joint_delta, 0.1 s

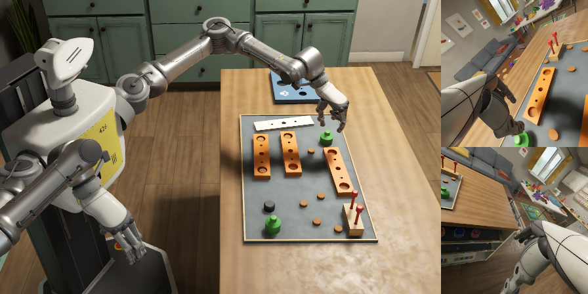R joints 93 82 -52 144 -90 99 -85, 378 -218 196, 0 0 -100, 98 -21 0, 104, tips 9 -10 133, 25 112 135, 7 113 135, -11 113 131. L joints 66 92 -65 98 89 -48 18, 670 529 123, 4 0 -100, -99 14 -4, 27, tips 14 -21 134, 17 -81 136, 7 -47 80, -11 -44 71. Torso joints 558. Base. Camera 919 -731 1052, -36 68 -63, 89 45 -2

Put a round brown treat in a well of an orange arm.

Rt500500500i500500500r500500500 L523447518485542474418500t501500500i500500500m500500500r500500500 B500500500
